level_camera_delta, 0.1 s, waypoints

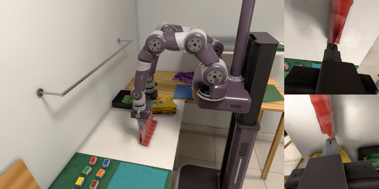R 22 694 1099, 4 100 -1, -96 4 28, 3. L -35 693 898, 4 100 -1, 96 -4 -28, 3. Base. Camera 1565, -2 48 88, 100 5 0

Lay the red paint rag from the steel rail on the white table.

R480520510500500501501 L480520510499500498497 B500500500
